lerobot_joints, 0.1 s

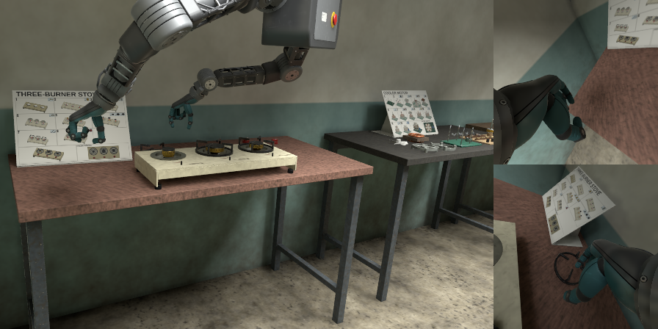R joints 26 38 -56 97 18 -54 45, 528 -158 148, 0 0 -100, 98 20 0, 37, tips 15 11 124, 15 82 126, 6 43 74, -10 40 66. L joints 28 70 -62 106 21 -53 82, 486 399 177, 1 -1 -100, -92 -39 0, 18, tips 17 -24 106, 17 -71 107, 6 -43 74, -10 -40 66. Torso joints 589. Base. Camera -439 1311 490, 39 -88 -27, -90 -42 6
{"right_j1.pos": 26.1, "right_j2.pos": 38.5, "right_j3.pos": -55.5, "right_j4.pos": 97.3, "right_j5.pos": 17.7, "right_j6.pos": -54.0, "right_j7.pos": 44.7, "right_grip.pos": 38, "right_thumb_x.pos": 15.2, "right_thumb_y.pos": 10.8, "right_thumb_z.pos": 124.5, "right_index_x.pos": 15.1, "right_index_y.pos": 82.5, "right_index_z.pos": 125.7, "right_middle_x.pos": 6.3, "right_middle_y.pos": 43.1, "right_middle_z.pos": 73.8, "right_ring_x.pos": -10.1, "right_ring_y.pos": 40.0, "right_ring_z.pos": 65.5, "left_j1.pos": 28.0, "left_j2.pos": 70.0, "left_j3.pos": -62.1, "left_j4.pos": 106.3, "left_j5.pos": 20.8, "left_j6.pos": -52.7, "left_j7.pos": 81.9, "left_grip.pos": 19, "left_thumb_x.pos": 16.7, "left_thumb_y.pos": -23.6, "left_thumb_z.pos": 106.3, "left_index_x.pos": 17.2, "left_index_y.pos": -70.7, "left_index_z.pos": 107.1, "left_middle_x.pos": 6.0, "left_middle_y.pos": -43.4, "left_middle_z.pos": 74.2, "left_ring_x.pos": -9.8, "left_ring_y.pos": -40.2, "left_ring_z.pos": 65.8, "t1.pos": 588.6, "forward.pos": 0.0, "left.pos": 0.0, "turn_left.pos": 0.0}

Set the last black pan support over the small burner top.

{"right_j1.pos": 31.2, "right_j2.pos": 34.0, "right_j3.pos": -56.1, "right_j4.pos": 85.5, "right_j5.pos": 21.9, "right_j6.pos": -49.4, "right_j7.pos": 39.4, "right_grip.pos": 38, "right_thumb_x.pos": 15.5, "right_thumb_y.pos": 11.0, "right_thumb_z.pos": 124.5, "right_index_x.pos": 15.1, "right_index_y.pos": 82.7, "right_index_z.pos": 125.7, "right_middle_x.pos": 6.3, "right_middle_y.pos": 43.4, "right_middle_z.pos": 73.6, "right_ring_x.pos": -10.2, "right_ring_y.pos": 39.9, "right_ring_z.pos": 65.4, "left_j1.pos": 28.0, "left_j2.pos": 70.1, "left_j3.pos": -62.1, "left_j4.pos": 106.4, "left_j5.pos": 21.0, "left_j6.pos": -52.7, "left_j7.pos": 81.8, "left_grip.pos": 19, "left_thumb_x.pos": 16.7, "left_thumb_y.pos": -23.5, "left_thumb_z.pos": 106.3, "left_index_x.pos": 17.2, "left_index_y.pos": -70.8, "left_index_z.pos": 107.2, "left_middle_x.pos": 6.2, "left_middle_y.pos": -43.2, "left_middle_z.pos": 73.5, "left_ring_x.pos": -9.8, "left_ring_y.pos": -40.2, "left_ring_z.pos": 65.9, "t1.pos": 588.1, "forward.pos": -0.1, "left.pos": 0.0, "turn_left.pos": 0.0}
